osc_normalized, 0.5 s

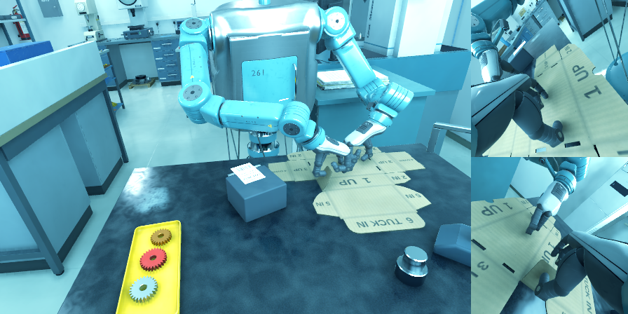R 504 88 29, 0 8 -100, 10 99 8, 26, tips 16 18 107, 16 75 108, 6 43 75. L 422 194 7, 1 0 -100, -21 98 0, 37, tips 15 -11 113, 15 -83 114, 6 -43 75. Base. Camera 1129 -250 477, -87 9 -48, 15 99 -8

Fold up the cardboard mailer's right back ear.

[0.011, 0.128, -0.131, 0.000, 0.000, 0.000, 0.47, 0.000, 0.000, 0.000, 0.000, 0.000, 0.000, 0.000, 0.000, 0.000, 0.000, 0.000, 0.000, 0.000, 0.000, 0.000, 0.16, 0.000, 0.000, 0.000, 0.000, 0.000, 0.000, 0.000, 0.000, 0.000, 0.000, 0.000, 0.000]
